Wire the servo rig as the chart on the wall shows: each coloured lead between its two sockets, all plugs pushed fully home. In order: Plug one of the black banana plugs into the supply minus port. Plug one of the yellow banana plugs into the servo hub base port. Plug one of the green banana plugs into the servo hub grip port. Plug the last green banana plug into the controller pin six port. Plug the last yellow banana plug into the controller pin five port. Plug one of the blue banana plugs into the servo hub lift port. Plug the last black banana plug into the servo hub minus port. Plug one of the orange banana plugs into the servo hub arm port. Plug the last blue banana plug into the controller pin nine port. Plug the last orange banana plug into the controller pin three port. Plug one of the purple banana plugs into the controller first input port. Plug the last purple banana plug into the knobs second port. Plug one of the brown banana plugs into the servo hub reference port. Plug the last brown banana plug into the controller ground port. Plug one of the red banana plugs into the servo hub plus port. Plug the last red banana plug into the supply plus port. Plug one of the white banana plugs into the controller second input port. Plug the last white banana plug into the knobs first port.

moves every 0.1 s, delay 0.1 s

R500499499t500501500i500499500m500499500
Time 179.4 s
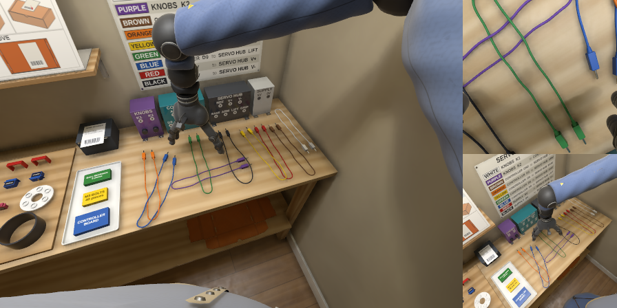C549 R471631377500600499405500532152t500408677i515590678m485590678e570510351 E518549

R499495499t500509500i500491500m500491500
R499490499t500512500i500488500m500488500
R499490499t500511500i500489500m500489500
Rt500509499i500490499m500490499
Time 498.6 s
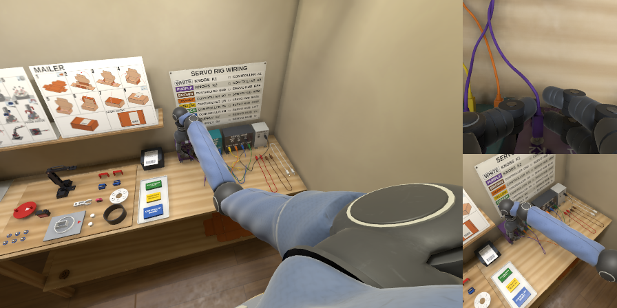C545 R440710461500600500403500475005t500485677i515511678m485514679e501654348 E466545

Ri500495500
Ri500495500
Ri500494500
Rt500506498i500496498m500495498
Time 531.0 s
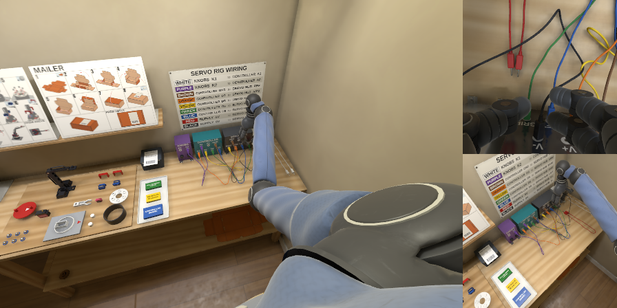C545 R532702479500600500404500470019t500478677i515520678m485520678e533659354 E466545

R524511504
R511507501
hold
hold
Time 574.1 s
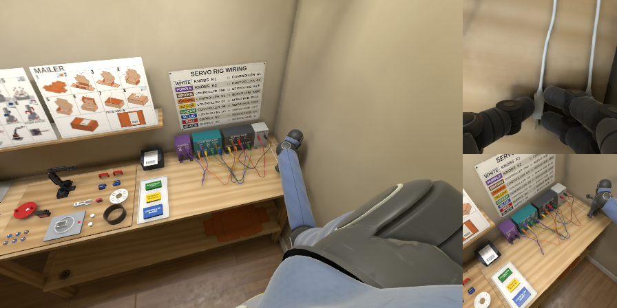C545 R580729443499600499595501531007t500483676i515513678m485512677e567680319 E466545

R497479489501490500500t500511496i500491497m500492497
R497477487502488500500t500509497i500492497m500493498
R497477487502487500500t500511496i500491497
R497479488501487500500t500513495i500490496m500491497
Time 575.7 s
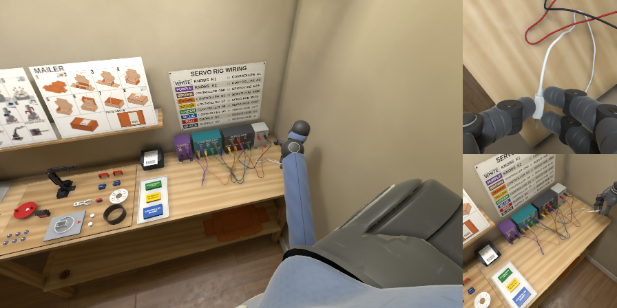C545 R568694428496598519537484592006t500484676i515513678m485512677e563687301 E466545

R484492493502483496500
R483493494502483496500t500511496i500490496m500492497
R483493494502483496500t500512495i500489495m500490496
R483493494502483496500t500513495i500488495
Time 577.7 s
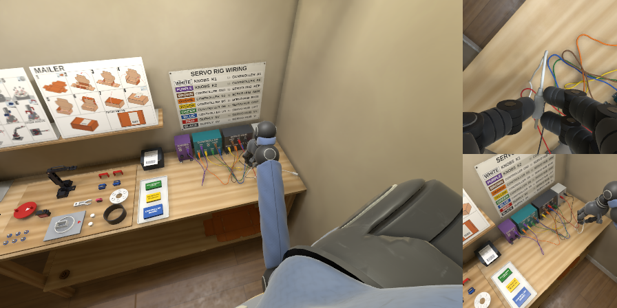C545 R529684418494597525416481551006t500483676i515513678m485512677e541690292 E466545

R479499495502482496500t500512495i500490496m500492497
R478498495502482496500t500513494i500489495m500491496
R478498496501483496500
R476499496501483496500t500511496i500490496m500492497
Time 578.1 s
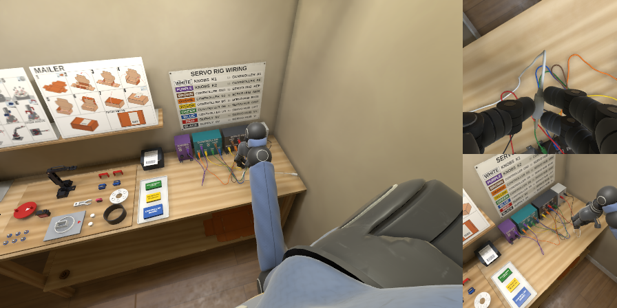C545 R519684417493596525404487526006t500483676i515513678m485512677e537690291 E466545

R472499496501483496500t500510497i500492497m500493498
R466499497500483496500
R459499498499483496500t500510496m500494497
R456500498500484496500
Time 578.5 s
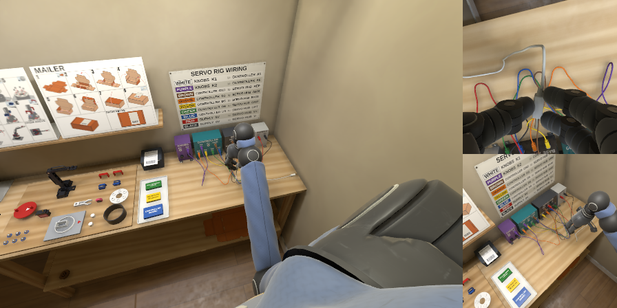C545 R507685416493597524400493499007t500483677i515513678m485512678e533689292 E466545

R458501498500485496500
R474499498500491498500t500511495i500491496m500492497
Rt500512495i500490496m500491497
Rt500511495i500491496m500492497
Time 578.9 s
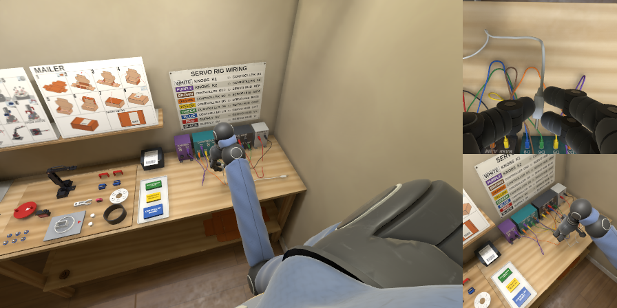C545 R491685415495597523402500479007t500483677i515513678m485512677e530688295 E466545

R501498498500500501500t500509497i500492497m500493498
hold
R498499499500499500500
R490500499500496499500
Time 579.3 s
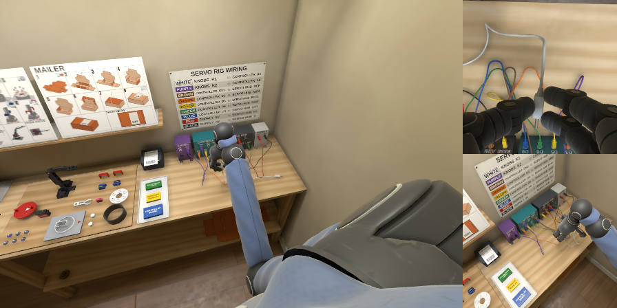C545 R490685415494597522402499479007t500483677i515513678m485512678e529688295 E466545

R483500499500494498500
R487499499
hold
R499498498500499500500t500510496
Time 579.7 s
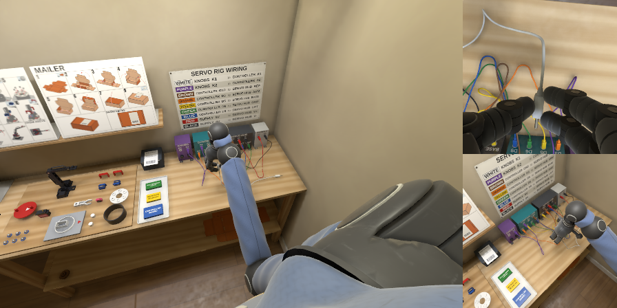C545 R486686415495597522404501473007t500483677i515513678m485512678e528687296 E466545

hold
hold
R496502512498500501500
R492506526496499501500
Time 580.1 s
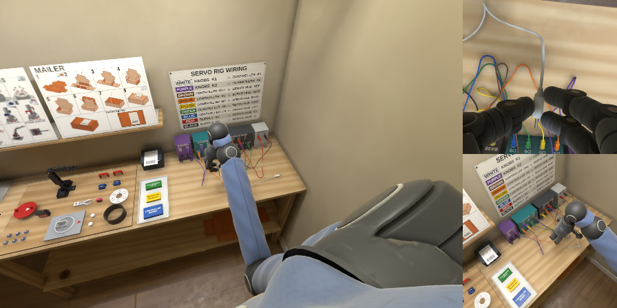C545 R485686415494597522404501472007t500483677i515513678m485512678e528687296 E466545

R489509536494499501500m500493497
R488511542493499501500t500512495i500491496m500492496
R487510544494499501500t500513494i500489496m500491496
R487510543494499501500t500514494
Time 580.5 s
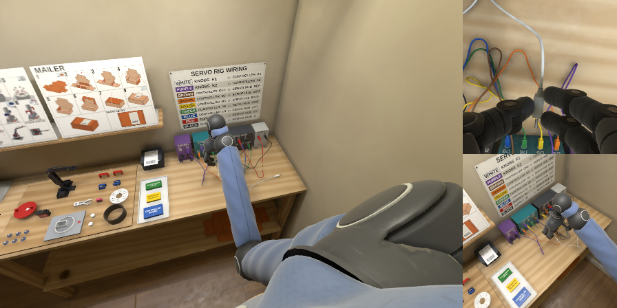C545 R481691430492599512404496471007t500483677i515513678m485512677e518682310 E466545

R487510543494499501500m500491496
R487510543494498501500i500489495
R488511541495499501500
R489513538497499501500
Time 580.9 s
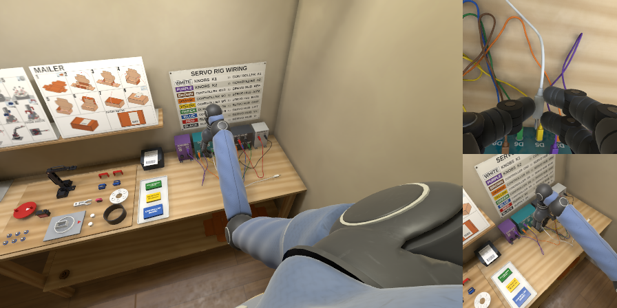C545 R475696450491600501405492470006t500483676i515513678m485512677e511671329 E466545

R491516533499499501500
R493517527
R495516522
R496513516
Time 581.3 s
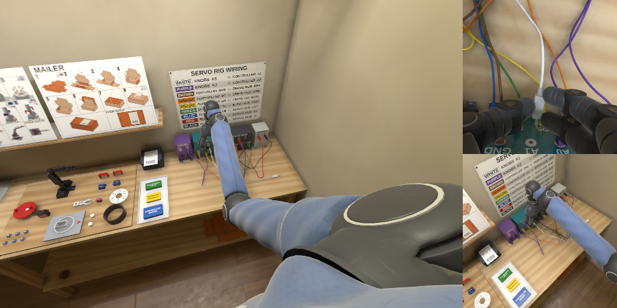C545 R471704465490599496406489469006t500483676i515512678m485512677e509661343 E466545

R498507508
R500501502
R500498499t500511495i500491496m500492497
Rt500509496i500492497m500494498
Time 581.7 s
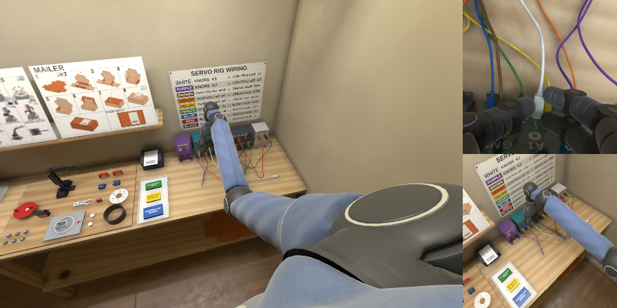C545 R470709470490599496406489469006t500483676i515512677m485512677e510659347 E466545

hold
R499498503
R498498507
R497498507
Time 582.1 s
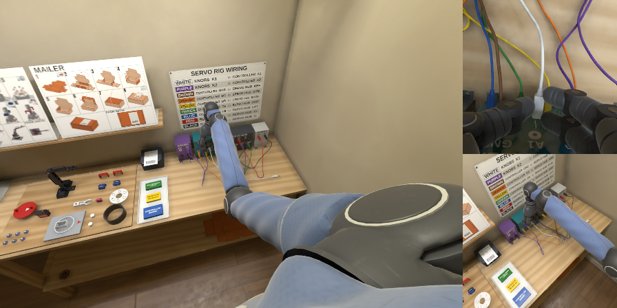C545 R470708471490599497406489469007t500483676i515513678m485512677e510659348 E466545

R497498505
hold
Rt500510496m500493497
Rt500512496i500491497m500492497
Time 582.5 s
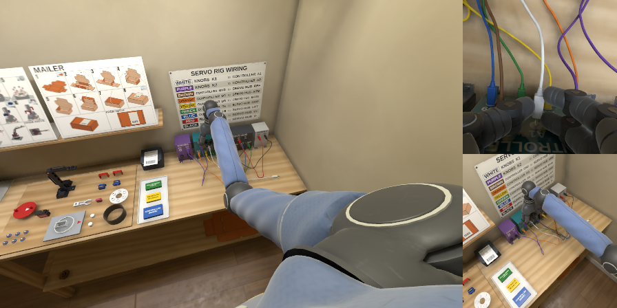C545 R469708473490599497406490469007t500483676i515513678m485512677e510656350 E466545

Rt500510496i500492497m500493497
Rt500512495i500491496m500492496
R499498501t500518492i500485494m500487495
R499498503t500519491i500484493m500486494
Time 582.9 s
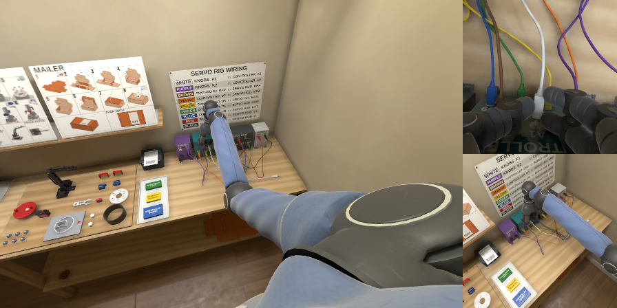C545 R469709473490599497406490469007t500483677i515513678m485512677e510657350 E466545

R499497504500498500500t500522489i500482492m500484493
R499497504500497500500t500524488i500481491m500482492
R499497503501498500500t500526487i500479490m500480491
R499497502t500520491i500484493m500485494
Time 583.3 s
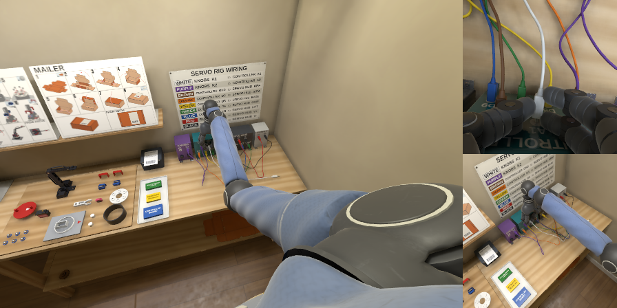C545 R469709475490599496406490466005t500484676i515512677m485511677e510655352 E466545

R499497500t500507497i500494498m500495498
R500498499t500499500i500501500m500501500
R500498499t500498500i500502500m500502500
Rt500497500i500504500m500504500
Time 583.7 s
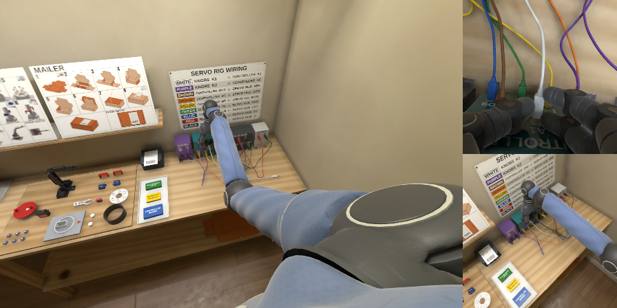C545 R469709475490599497407490466007t500483676i515513678m485512677e510655352 E466545

hold
R499499497500501500500t500498500m500504500
R501501489499506500500t500500499
R503503482499510500500t500504500i500496500m500499501
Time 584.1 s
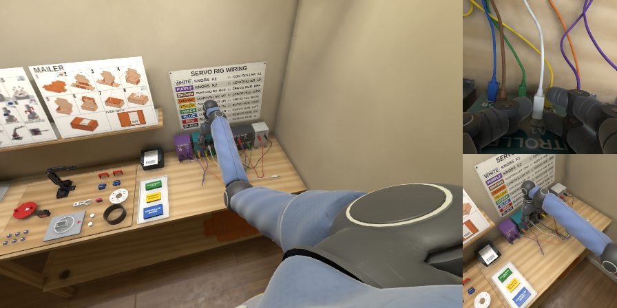C545 R469709474490599497407490466013t500480676i515516678m485514677e510656351 E466545

R503502486
R501499494500502500500m500497501
Rt500504500i500496500m500496500
R500499499t500505500i500496500m500495500
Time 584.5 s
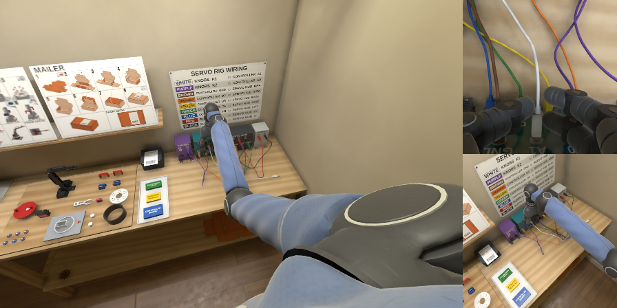C545 R470710469490599497404489475008t500483676i515513678m485514678e510660346 E466545

Rt500499500i500496500m500499500
Rt500499500i500495500
R500498500t500511495i500493497m500490496
Rt500522490i500487493m500482492
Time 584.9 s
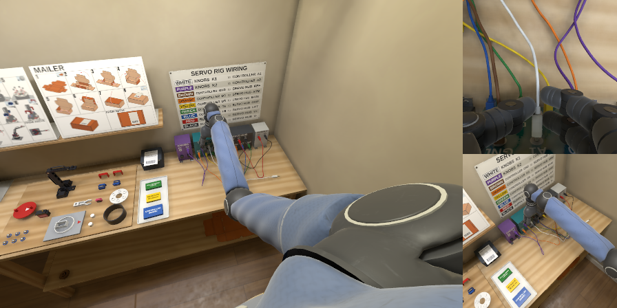C545 R470710469490599497404489475005t500484677i515509678m485513679e510660346 E466545

R499498500t500529485i500482490m500476489
R499498501
R499497503
R498497504
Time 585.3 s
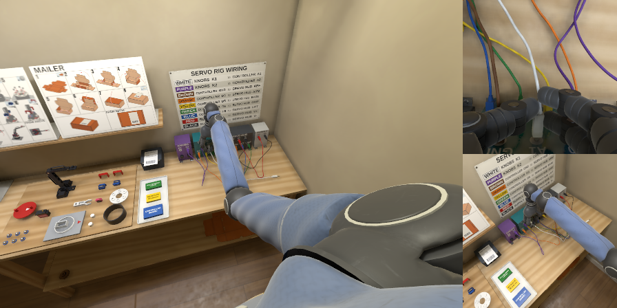C545 R470710470490599497404489475000t500488675i515506676m485513678e510659347 E466545

R498497505
R498496506
R498496506
R498497504
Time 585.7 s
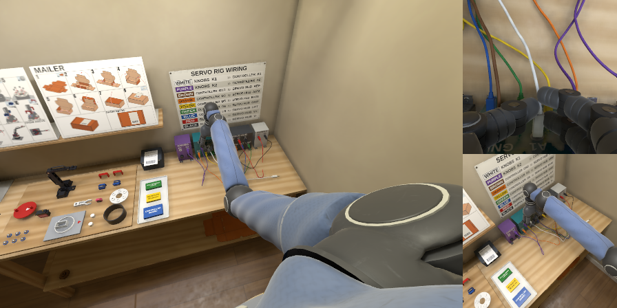C545 R469710472490599496404489475000t500488675i515506676m485513679e510658349 E466545

hold
hold
R499497500
R500498497
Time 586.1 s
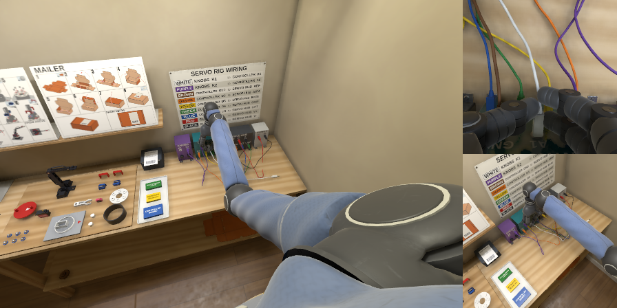C545 R469710472490599496404489475000t500488675i515506676m485513679e510658349 E466545

Rt500517491i500490495m500483492
Rt500503498i500503500m500496497
Rt500492501i500512501m500506499
Rt500491501i500514501m500507499
